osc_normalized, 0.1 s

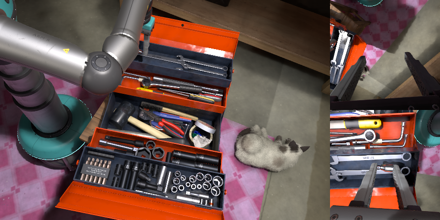R 410 -128 226, 0 0 -100, -78 62 0, 32. L 398 119 442, 0 0 -100, 0 100 0, 80. Camera 228 -680 897, 24 41 -88, 93 -35 9

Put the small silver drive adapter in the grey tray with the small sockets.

[-0.063, -0.118, 0.008, -0.008, -0.010, -0.124, 1.00, 0.000, 0.000, 0.000, 0.000, 0.000, 0.000, -1.00]
